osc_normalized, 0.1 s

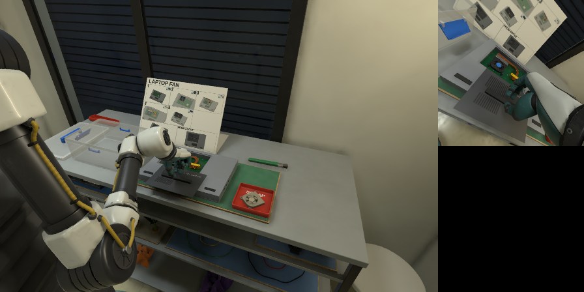R 358 -335 878, 0 0 -100, 95 -31 0, 13, tips 16 34 122, 23 63 125, 6 62 124, -10 40 65, -21 39 59. Base. Camera -274 -514 1406, 84 3 -54, 5 -100 1

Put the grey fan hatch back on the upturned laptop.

[0.000, 0.000, 0.000, 0.000, 0.000, 0.000, 0.55, -0.002, -0.033, 0.008, 0.004, 0.025, 0.005, 0.000, 0.017, 0.005, -0.001, -0.001, 0.010, -0.002, 0.000, 0.006, 0.000, 0.000, 0.000]
